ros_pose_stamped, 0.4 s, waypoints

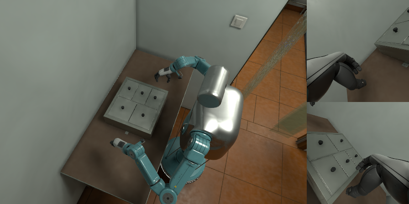R 396 -219 273, 0 2 -100, 97 26 0, 63, tips 15 8 125, 21 85 126, 4 85 125. L 491 332 208, 20 -3 -98, -97 14 -20, 28, tips 15 -25 125, 22 -69 125, 4 -69 126. Base. Camera 227 656 1426, 12 -50 -86, -93 -35 7
right_pose: {position: {x: 0.3964, y: -0.2194, z: 0.2727}, orientation: {x: -0.608, y: -0.794, z: -0.005, w: 0.007}}
right_gripper: {position: 0.0626}
right_thumb: {thumb_x: 0.0154, thumb_y: 0.0076, thumb_z: 0.1247}
right_index: {index_x: 0.0213, index_y: 0.0849, index_z: 0.1258}
right_middle: {middle_x: 0.0040, middle_y: 0.0854, middle_z: 0.1254}
left_pose: {position: {x: 0.4912, y: 0.3323, z: 0.2078}, orientation: {x: -0.653, y: 0.751, z: -0.079, w: 0.066}}
left_gripper: {position: 0.0283}
left_thumb: {thumb_x: 0.0149, thumb_y: -0.0253, thumb_z: 0.1248}
left_index: {index_x: 0.0217, index_y: -0.0686, index_z: 0.1253}
left_middle: {middle_x: 0.0045, middle_y: -0.0686, middle_z: 0.1255}
base: {forward: 0.0000, left: 0.0000, turn_left: 0.000}

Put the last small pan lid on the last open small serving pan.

finished: true
